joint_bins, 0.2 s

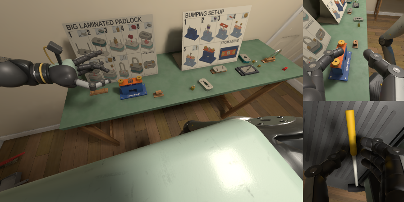R joints 24 9 -129 75 -19 -49 -65, 44 -37 327, -2 3 -100, -86 -50 0, 26, tips 0 -23 145, 23 21 146, 0 21 147, -23 22 146. L joints 50 64 -33 130 -48 29 167, 428 68 1053, 4 -94 -34, -100 -3 -3, 36, tips 0 28 145, 23 -103 129, 0 -26 146, -23 -98 133. Torso joints 608. Base. Head -16 58. Camera 118 -18 1320, 50 -15 -85, -28 -96 0

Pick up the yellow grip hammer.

119 118 129 105 132 138 121 37 128 130 128 128 125 128 128 127 128 128 125 128 128 128 128 128 128 128 128 72 128 128 128 128 128 128 128 128 128 128 128 128 128 128 128 128 128 128
